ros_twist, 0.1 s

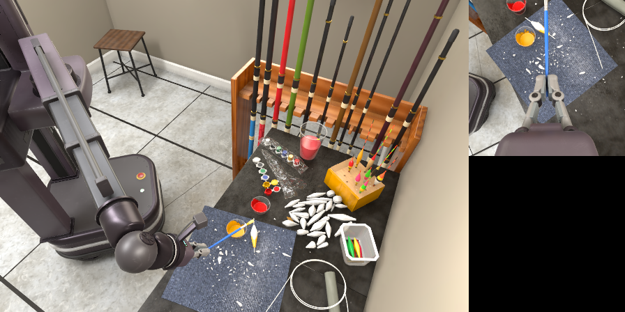R 437 -740 169, 61 23 -76, 35 -94 0, 2. Camera 428 -1068 841, 17 65 -74, 97 -26 -1

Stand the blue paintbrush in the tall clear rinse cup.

twist: {linear: {x: 0.005, y: 0.000, z: 0.084}, angular: {x: -0.07, y: 0.20, z: 0.00}}
gripper: {position: 0.000}
